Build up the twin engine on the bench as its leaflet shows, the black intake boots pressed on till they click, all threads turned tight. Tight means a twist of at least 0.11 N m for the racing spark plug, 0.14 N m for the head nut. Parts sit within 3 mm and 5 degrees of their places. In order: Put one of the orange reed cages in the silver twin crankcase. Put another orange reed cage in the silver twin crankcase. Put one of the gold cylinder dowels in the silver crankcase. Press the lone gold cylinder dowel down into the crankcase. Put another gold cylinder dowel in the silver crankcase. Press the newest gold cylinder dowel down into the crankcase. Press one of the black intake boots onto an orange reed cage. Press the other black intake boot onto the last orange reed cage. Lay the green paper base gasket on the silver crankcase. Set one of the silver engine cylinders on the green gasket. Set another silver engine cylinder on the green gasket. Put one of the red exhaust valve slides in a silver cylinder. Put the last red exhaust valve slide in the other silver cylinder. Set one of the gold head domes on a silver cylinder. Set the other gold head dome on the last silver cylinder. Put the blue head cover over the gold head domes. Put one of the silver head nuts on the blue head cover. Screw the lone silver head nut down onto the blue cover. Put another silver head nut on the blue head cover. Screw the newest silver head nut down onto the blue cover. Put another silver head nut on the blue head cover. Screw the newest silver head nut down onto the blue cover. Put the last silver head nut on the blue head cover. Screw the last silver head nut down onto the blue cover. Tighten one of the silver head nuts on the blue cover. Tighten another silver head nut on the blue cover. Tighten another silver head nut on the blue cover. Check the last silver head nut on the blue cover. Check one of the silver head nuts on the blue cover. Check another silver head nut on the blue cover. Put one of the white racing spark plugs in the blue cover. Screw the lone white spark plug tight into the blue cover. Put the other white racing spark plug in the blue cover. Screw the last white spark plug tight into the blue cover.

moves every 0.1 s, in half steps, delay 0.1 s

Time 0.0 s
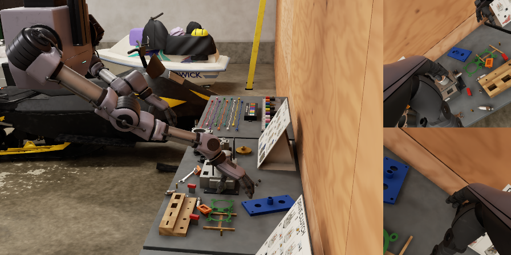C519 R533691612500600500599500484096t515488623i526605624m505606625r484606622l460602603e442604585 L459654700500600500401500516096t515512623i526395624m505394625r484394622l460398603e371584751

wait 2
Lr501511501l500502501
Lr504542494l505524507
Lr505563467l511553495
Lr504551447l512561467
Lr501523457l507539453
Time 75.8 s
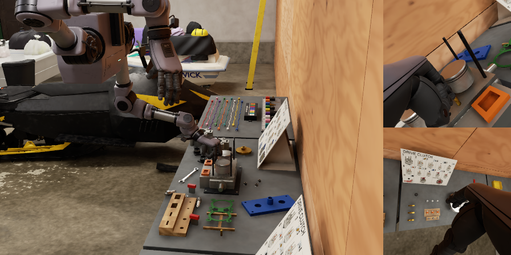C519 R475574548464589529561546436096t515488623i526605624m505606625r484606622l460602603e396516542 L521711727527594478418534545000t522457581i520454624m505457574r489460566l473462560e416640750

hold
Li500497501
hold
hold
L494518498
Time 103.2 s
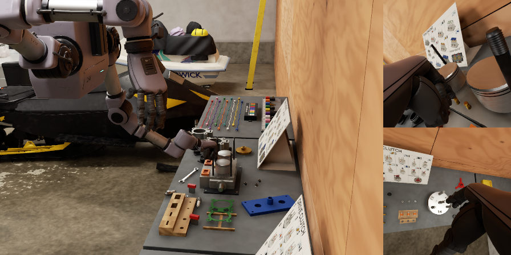C519 R468574496464589529562546436096t515488623i526605624m505606625r484606622l460602603e389516491 L520712734530594518430534438000t521456581i520453624m505457575r489460566l473463560e417639703

L496508498
hold
hold
L496512498
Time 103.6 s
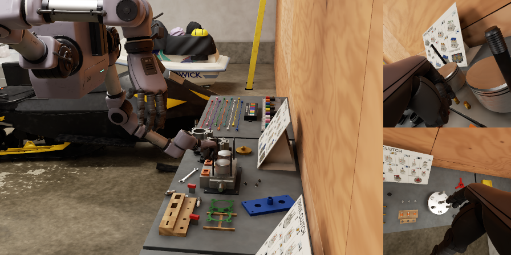C519 R468574497464589529562546436096t515488623i526605624m505606625r484606622l460602603e389516491 L520712733530594518430535438000t521456581i520453624m505457575r489460566l473463560e416639703

L494518496
L492520497
L492520497i500499500
L494518496
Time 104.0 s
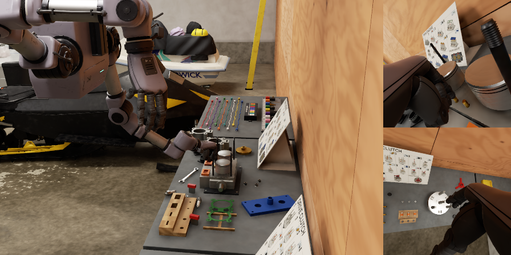C519 R468574497464589529562546436096t515488623i526605624m505606625r484606622l460602603e389516491 L520713733530594518430535438000t521456581i520453625m505457575r489460566l473463560e417639703

Li500501500
Li500502500
hold
Li500501500
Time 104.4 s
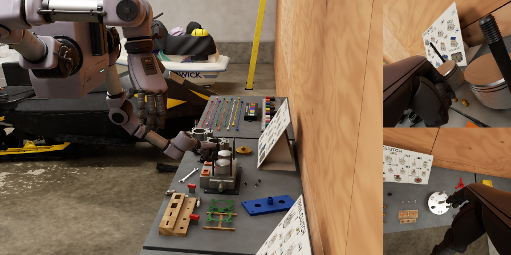C519 R468574497464589529562546436096t515488623i526605624m505606625r484606622l460602603e389516491 L520714733531593518430535438000t521456581i520453625m505457575r489460566l473463560e417639703

Li500499500
hold
L494518498
L496520500
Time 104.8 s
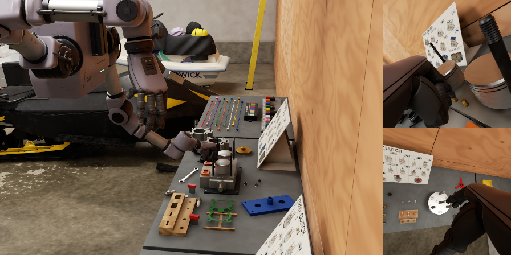C519 R468574497464589529562546436096t515488623i526605624m505606625r484606622l460602603e389516491 L520714733531593518430535438000t521456581i520452624m505457575r489460566l473463560e417639703

Li500501500
L492520497
hold
Li500499500
hold
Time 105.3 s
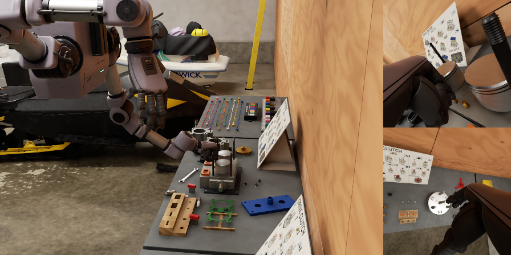C519 R468574497464589529562546436096t515488623i526605624m505606625r484606622l460602603e389516491 L521714734531593518430535438000t521456581i520455623m505457575r489460566l473463560e418639703

hold
L492498497i500498501
L492476499
L498452500500502502500i500501500
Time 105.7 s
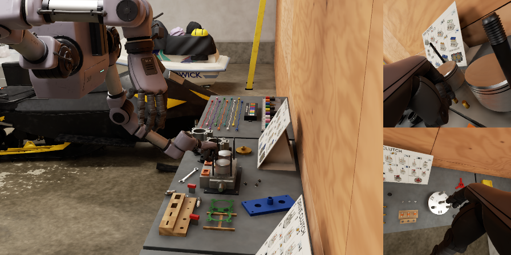C519 R468574497464589529562546436096t515488623i526605624m505606625r484606622l460602603e389516491 L520713734530594518430534438000t521456581i520453624m505457575r489460566l473463560e417639703

L504436504500506502500i500502499
L502434504500514504500i500501500
L500434504498524506500
L502430504497536510500i500499501
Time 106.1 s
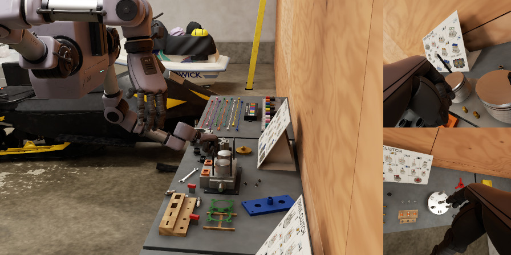C519 R468574496464589529562546436096t515488623i526605624m505606625r484606622l460602603e389516491 L520701734529594516426533441000t521456581i520454624m505457575r489460566l473463560e411638707

L502424504497546512500
L502426502497548512500
L502432502497544510500
L502446500497536508500
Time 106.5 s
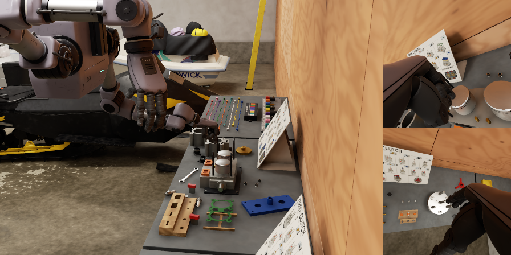C519 R468574496464589529562546436096t515488623i526605624m505606625r484606622l460602603e389516491 L520686734525597506409525466000t521456581i520454624m505457575r489460566l473463560e406630723

L500460500499526508500
L500480500498514504500
L500494500
hold
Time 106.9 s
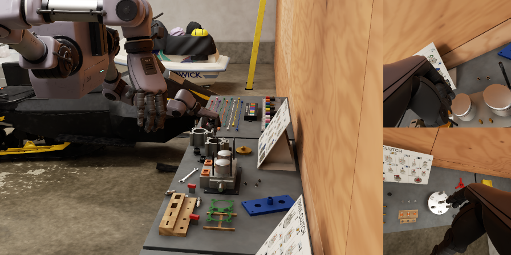C519 R468574496464589529562546436096t515488623i526605624m505606625r484606622l460602603e389516491 L520677734521598500403520485000t521456581i520454624m505457575r489460566l473463560e406620735

hold
Li500498501
Lt500499507i501490503m500500504
Lt498507528i502476505m500496522
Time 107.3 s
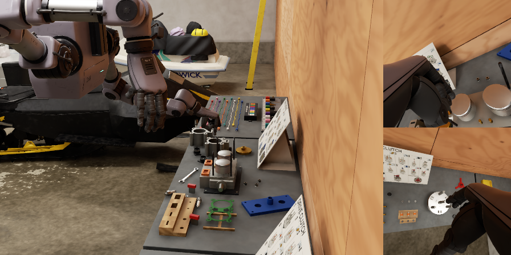C519 R468574496464589529562546436096t515488623i526605624m505606625r484606622l460602603e389516491 L520677734521598499403520485000t521456581i520453625m505457575r489460566l473463560e406620736

Lt496531542i504458503m500473543
Lt494554534i505451498m500448545
Lt496545517m500444527
Lt498528501i502482496m500464507
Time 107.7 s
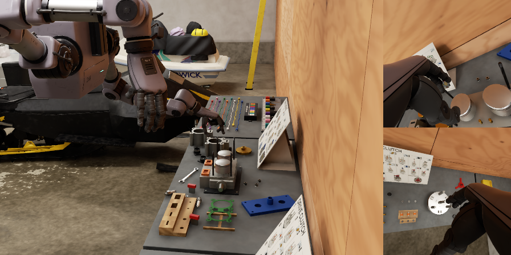C519 R468574496464589529562546436096t515488623i526605624m505606625r484606622l460602603e389516491 L520677734521598499403520485065t516494626i525405627m505421624r489460566l473463560e406620736

Lt500511497m500482499
hold
Lt500503499
Lm500499500
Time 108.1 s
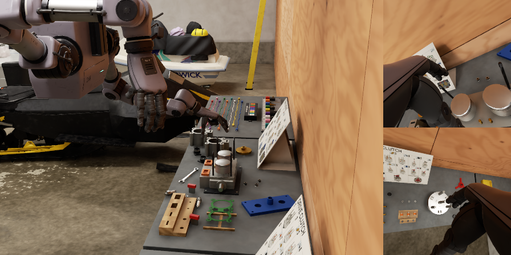C519 R468574496464589529562546436096t515488623i526605624m505606625r484606622l460602603e389516491 L520677734521598499403520485096t515512623i526395624m505394625r489460566l473463560e406620736

B500501500
B502509500
B505524500
B509539500
B511550500
